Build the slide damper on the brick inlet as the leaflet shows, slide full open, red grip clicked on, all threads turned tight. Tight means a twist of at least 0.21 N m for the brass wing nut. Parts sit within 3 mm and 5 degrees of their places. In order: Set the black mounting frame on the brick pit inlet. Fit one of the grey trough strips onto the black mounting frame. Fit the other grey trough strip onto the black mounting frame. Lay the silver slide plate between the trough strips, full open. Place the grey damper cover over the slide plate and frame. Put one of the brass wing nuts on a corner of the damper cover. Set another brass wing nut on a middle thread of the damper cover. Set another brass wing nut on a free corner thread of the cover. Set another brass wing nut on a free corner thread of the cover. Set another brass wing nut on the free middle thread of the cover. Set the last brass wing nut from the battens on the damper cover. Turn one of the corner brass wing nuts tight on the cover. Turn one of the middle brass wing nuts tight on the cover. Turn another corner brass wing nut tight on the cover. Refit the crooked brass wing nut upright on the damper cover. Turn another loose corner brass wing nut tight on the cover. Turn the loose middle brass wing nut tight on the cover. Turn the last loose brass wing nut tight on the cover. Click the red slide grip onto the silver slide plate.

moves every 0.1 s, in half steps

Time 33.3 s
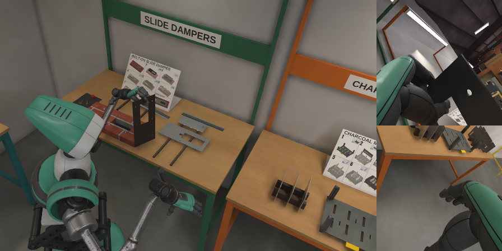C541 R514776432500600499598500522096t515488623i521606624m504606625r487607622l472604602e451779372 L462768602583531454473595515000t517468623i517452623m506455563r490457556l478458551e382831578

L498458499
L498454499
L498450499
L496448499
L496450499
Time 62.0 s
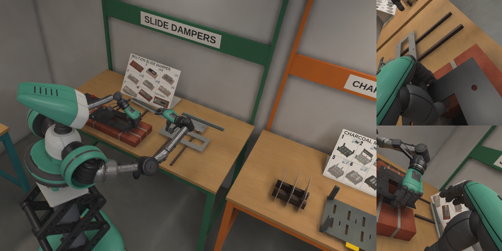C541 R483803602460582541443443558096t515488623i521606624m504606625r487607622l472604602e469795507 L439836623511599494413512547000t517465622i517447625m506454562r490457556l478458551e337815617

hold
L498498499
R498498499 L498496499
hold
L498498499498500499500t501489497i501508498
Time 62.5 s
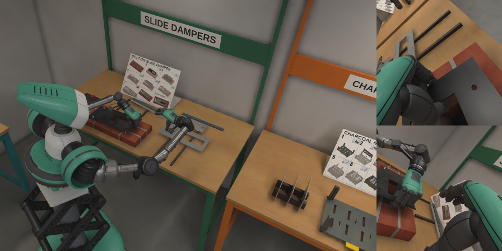C541 R483803602460582541443443558096t515488623i521606624m504606625r487607622l472604602e469795507 L439836623510599495413511547000t517465622i517447625m506454562r490457556l478458551e338815617

Lt500496499i500503499
Lt500501500i500500499
Lt500501500i500500499
Lt500502500i500499500
Lt500502500i500498500
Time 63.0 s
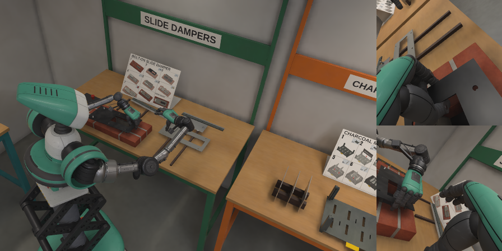C541 R483803602460582541443443558096t515488623i521606624m504606625r487607622l472604602e469795507 L439836623510599494413511547004t517467622i516442625m506455563r490457556l478458551e338815617

Lt500507501i500494500m500500502r500501501l500501501
Lt499516502i499484500m500502504r500502504
Lt498522502i499479499m500501504r500501503l501502505
Lt498519500i499482498m500501507r500501507l500501503
Lt499507500i500494499m500500506r500501505l501501506
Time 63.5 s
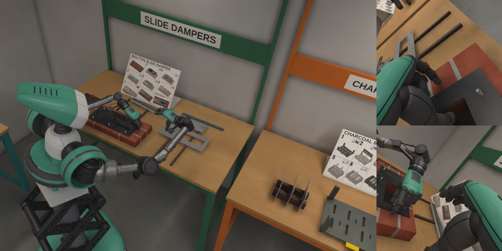C541 R483803602460582541443443558096t515488623i521606624m504606625r487607622l472604602e469795507 L438836623510599494413511547038t515490624i515419624m506456569r490459562l478460555e338815617

Lt500497500i500502501m500500506r500501505
Lt500492500i500505501l501501504
Lm500500502r500500502
Lt500496500l500500501
hold
hold
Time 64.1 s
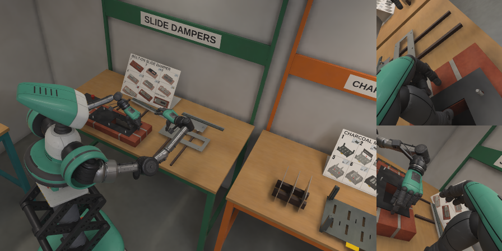C541 R483803602460582541443443558096t515488623i521606624m504606625r487607622l472604602e469795507 L438836623510599494413511547028t515483624i515423625m506456574r490460566l479461560e338815617

hold
L500498500
L500490500
L500478500
L500460500
L500450500
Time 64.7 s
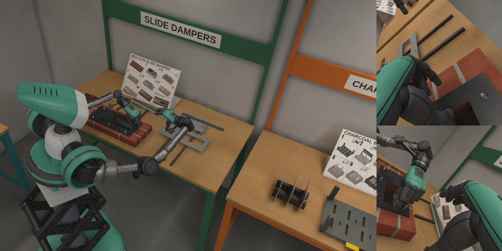C541 R483803602460582541443443558096t515488623i521606624m504606625r487607622l472604602e469795507 L438830623510599494413511547028t515483624i515423625m506456574r490460566l479461560e339814618

L498456499
L500468500
L500484500
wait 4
Lt500501501i500499501
Lt499507502i499492502
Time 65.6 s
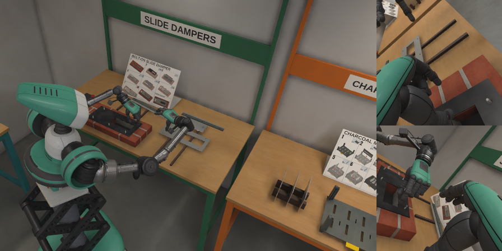C541 R483803602460582541443443558096t515488623i521606624m504606625r487607622l472604602e469795507 L438825623510599494413511547029t515484624i515422626m506456574r490460566l479461560e340812619

Lt500517502i500481501
Lt500524499i500476498
Lt501522497i501480497
Lt500513497
hold
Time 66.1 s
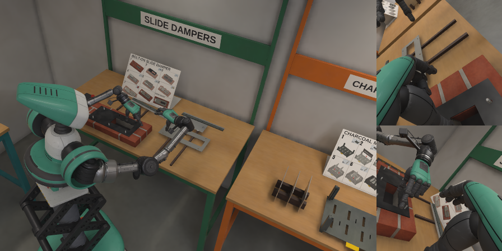C541 R483803602460582541443443558096t515488623i521606624m504606625r487607622l472604602e469795507 L438825623510599494413511547070t515511623i515396624m506456574r490460566l479461560e340812619

hold
hold
Lt500497501i500501500
L501500509502494501500t500490501i500506501
L506502519502486501500t500485501i500511501
L510504533502476501500t500488499i500509500
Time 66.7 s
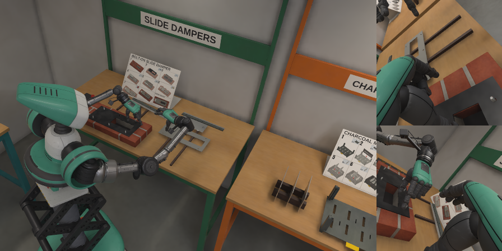C541 R483803602460582541443443558096t515488623i521606624m504606625r487607622l472604602e469795507 L439825626510599496409511541053t515500625i516407627m506456574r490460566l479461560e340811620

L514508545501468503500t500491494
L515508554501464503500t500490488i500507490
L517508555503462503500t500489484i499509485
L517510555503460503500t500495491i501510483
L517510555503462503500t500495493i500503492
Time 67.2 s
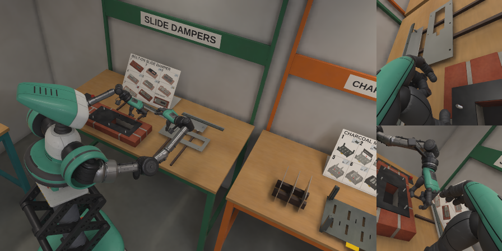C541 R483803602460582541443443558096t515488623i521606624m504606625r487607622l472604602e469795507 L443828640508600500401508508032t516486609i516421610m506456574r490460566l479461560e341811620

L517510555503462503500t500498498i500502498
L517510555503462503500t500497499i500502501r500500499l500500499
L517508555504462501500t500500499i500502498r499500500l501500500
L517510555503462503500t500498500i500502499l500500499
L517510555503460503500t500495499i500505498m500500497r500500497l500500498
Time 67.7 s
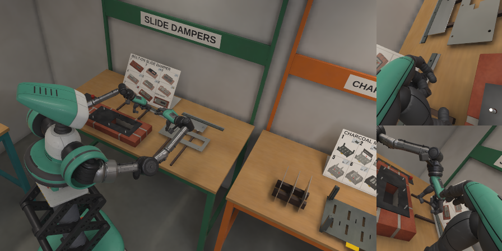C541 R483803602460582541442443558096t515488623i521606624m504606625r487607622l472604602e469795507 L448831655504600503404504474028t516483607i516424608m506456574r490460566l479461559e347809620

L517510555503460503500t500500499i500500499m500500501r501500500l500500501
L517510555501462503500m500500501l500500501
L519512555501462503500r500500502
L519512555503462503500t500501500
L517512555503462503500
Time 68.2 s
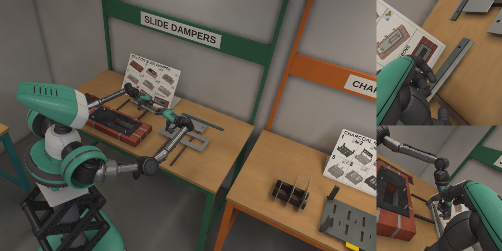C541 R483803602460582541442443558096t515488623i521606624m504606625r487607622l472604602e469795507 L452834670500600505419502442028t516483606i516423607m506456574r490460566l478461560e357807620

L517512555501460504500
L516512556501460504500
L519510555501462503500
L518510553503464503500
L512508540501472503500
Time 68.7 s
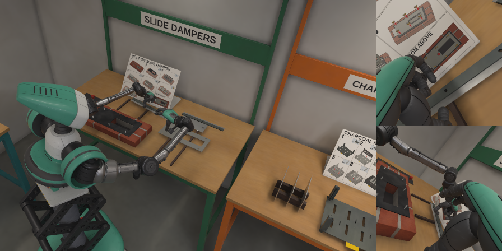C541 R483803602460582541442443558096t515488623i521606624m504606625r487607622l472604602e469795507 L457837685495600503443500418028t516483606i516423607m506456574r490460566l478461560e372798617

L508504526501482503500
L504502512502492501500
hold
hold
hold
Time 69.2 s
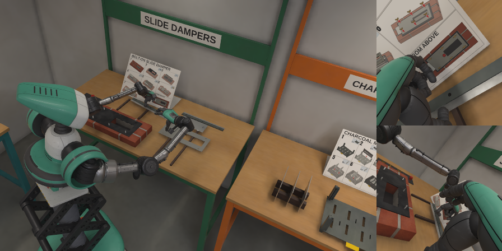C541 R483803602460582541443443558096t515488623i521606624m504606625r487607622l472604602e469795507 L458838687494600503448500415028t516483606i516423607m506456574r490460566l478461560e377794616

L501510498
L503520499
L504530499
L505534498500498500500
L503532497
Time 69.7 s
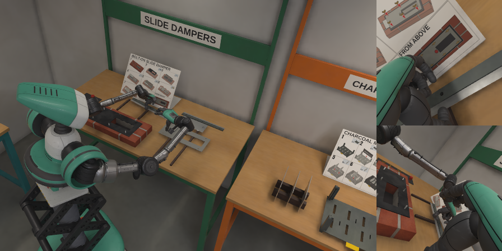C541 R483803602460582541443443558096t515488623i521606624m504606625r487607622l472604602e469795507 L458844687494600503448500414028t516483606i516423607m506456574r490460566l478461560e379794615

L501528498
L500524500502500501500
L500522500
L500520500
L500516500
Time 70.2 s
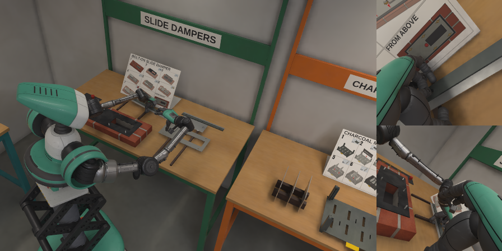C541 R483803602460582541443443558096t515488623i521606624m504606625r487607622l472604602e469795507 L459851687494600504448500414028t516483606i516423607m506456574r490460566l478461560e381795613

L498510499
hold
hold
hold
L500492500
L500484500t500497500i500503500
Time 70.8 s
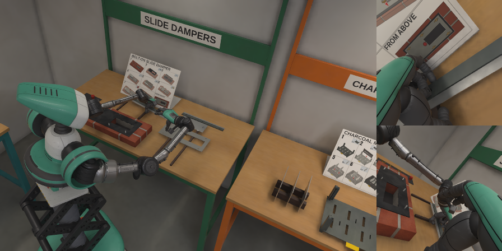C541 R483803602460582541443443558096t515488623i521606624m504606625r487607622l472604602e469795507 L459850687494600504448500414028t516483606i516423607m506456574r490460566l478461560e381795613

L499486502t500495500i500505500
L500494500i501505500
Li501505500
Lt501498500i501505500
Li500499500
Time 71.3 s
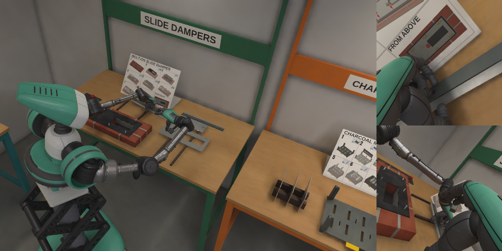C541 R483803602460582541443443558096t515488623i521606624m504606625r487607622l472604602e469795507 L458849687494600504448500414019t517478607i517430608m506456574r490460566l478461560e380795613

Lt500503500i500501500
Lt499500499i500503499m500500499r500500499l501500499
Lt500495498i501508497m500500497r500500497l501500497
Lt500492498i501509497
Li501507498m500500497r500500497l501500497
Li501508497m500500497r500500497l501500497
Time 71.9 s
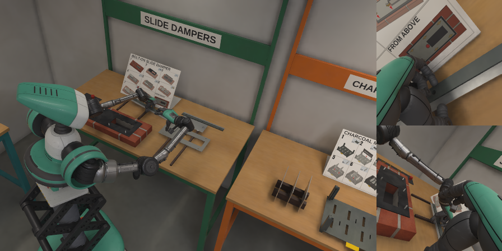C541 R483803602460582541443443558096t515488623i521606624m504606625r487607622l472604602e469795507 L459849687494600504448500414019t516478606i517431607m506456571r490460563l479461557e381795613

Lm500500497r500500497
Lt501493498m500500497r500500497l500500498
Lm500500497r500500497l500500498
hold
Lm500500497r500499498l500499498
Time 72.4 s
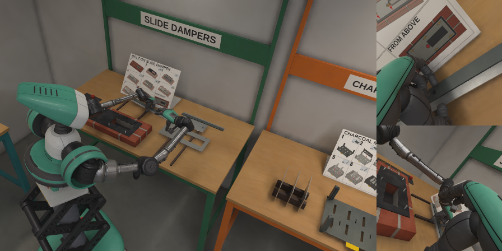C541 R483803602460582541443443558096t515488623i521606624m504606625r487607622l472604602e469795507 L459849687494600504448500414019t517477607i517431608m506456566r491460558l479460553e381795613

hold
hold
Lm500499498r499499499l500499499
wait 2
L505500498r500499499l500499500
L510500497
L513500494
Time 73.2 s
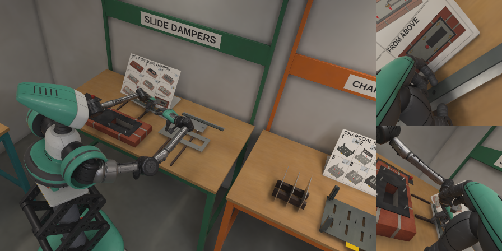C541 R483803602460582541442443558096t515488623i521606624m504606625r487607622l472604602e469795507 L459849686494600504448500414019t516477607i517431607m506455563r490458556l478458551e382794613

L511500493
L508500494
hold
L501500498500500500500
hold
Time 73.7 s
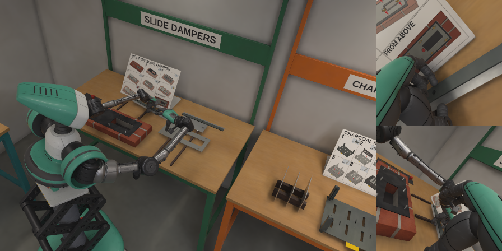C541 R483803602460582541443443558096t515488623i521606624m504606625r487607622l472604602e469795507 L461849685494600504448500415019t516477607i517431608m506455563r490458556l478458551e383793612

Lt501495498i501507498r500499500
Lt500498499i500502499
Lt500501500i500499500r500501500
Lt500502500r500501500
Lt500503500i500498500
Lt499503500i499497500
Lt499505500i499494500m500500502r500500501l500501501
Lt499503500m500501506r500501502l500500503
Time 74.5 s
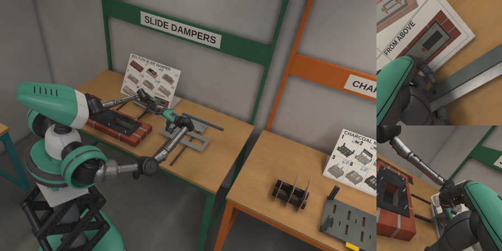C541 R483803602460582541443443558096t515488623i521606624m504606625r487607622l472604602e469795507 L461849685494600504448500414027t516482607i516425608m506455564r490459557l478459552e383793612

Lt500502500m500502507r500501506l500501504
Lm500501507r500501504
Lm500500505r500500503l501503504
L494498504m500500504r500500502l501502503
L489498507t501496500i500503500r500500504l501501504
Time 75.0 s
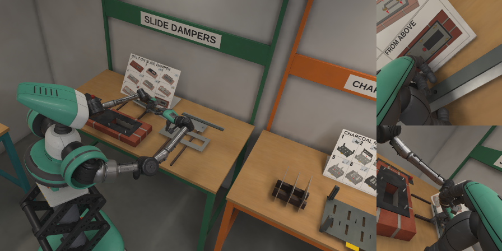C541 R483803602460582541443443558096t515488623i521606624m504606625r487607622l472604602e469795507 L460849686494600504448500414028t516483607i516424608m506457573r490460563l479461558e383793612

L490500505t501494500i501505500r500500504
Li501505500
Li501505500
Lt500500499i500505500
L500498500t500504499i500505500
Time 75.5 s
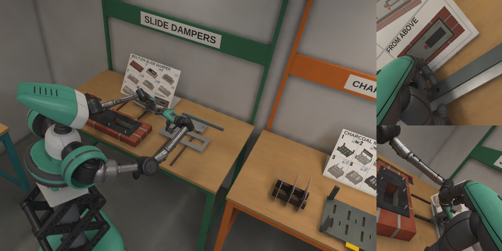C541 R483803602460582541443443558096t515488623i521606624m504606625r487607622l472604602e469795507 L459849686494600504448500414020t516478606i517431608m506457574r490460566l479461560e382794613

Lt500501499i500501499
Lt500497499i501503498m500500498r500500498l500500498
Lt500493499i501505497m500500497r500500497l500500497
Li501506498m500500497l501500497
Lt500493498i501509497m500500497r500500497l501499497
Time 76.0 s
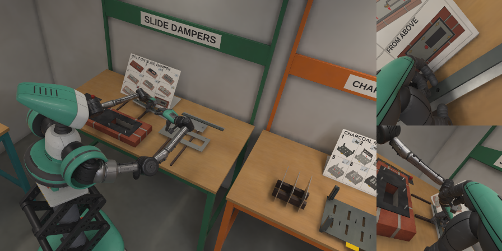C541 R483803602460582541443443558096t515488623i521606624m504606625r487607622l472604602e469795507 L459849686494600504448500414019t516478607i517431607m506457571r490460563l479461557e382794613

Lm500500497r500500497
Lt501493498m500500497l500500498
Lm500500497r500500497l500500498
hold
Lm500500497r500499497l500499498
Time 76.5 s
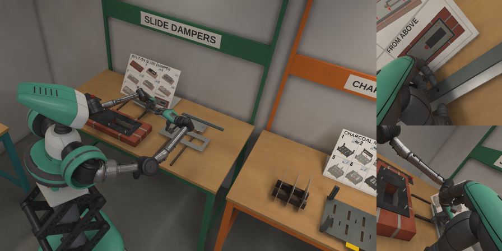C541 R483803602460582541443443558096t515488623i521606624m504606625r487607622l472604602e469795507 L459849686494600504448500414019t517477607i517431608m507457567r490460559l479460554e382794613

L500494500
L500488500
L500480500t500493497m500499498r499499498l500499498
L500470500
L498462499
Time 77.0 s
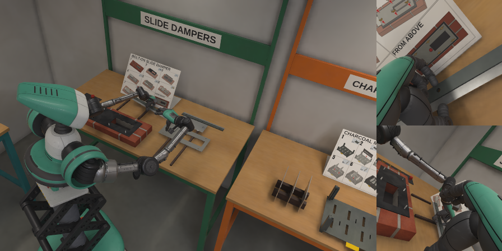C541 R483803602460582541443443558096t515488623i521606624m504606625r487607622l472604602e469795507 L459846687494600504448500414019t517478608i517432608m507456563r490458556l478458551e381794613

L500454500m500499499r500498499
L501458498
L501466498
L500482500
L500490500
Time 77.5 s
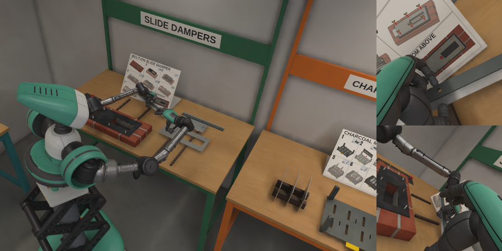C541 R483803602460582541443443558096t515488623i521606624m504606625r487607622l472604602e469795507 L459838687494600504448500414019t517478608i517432608m506455563r490457556l478458551e380792615

hold
hold
L498510499
L498526499
L498540499
L501542498
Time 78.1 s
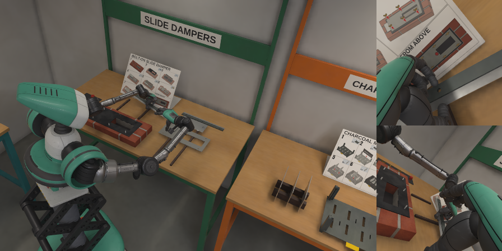C541 R483803602460582541443443558096t515488623i521606624m504606625r487607622l472604602e469795507 L459842687494600504448500414019t517478608i517432608m506455563r490457556l478458551e380793614

L501534498
L501522498
hold
L499500497
hold
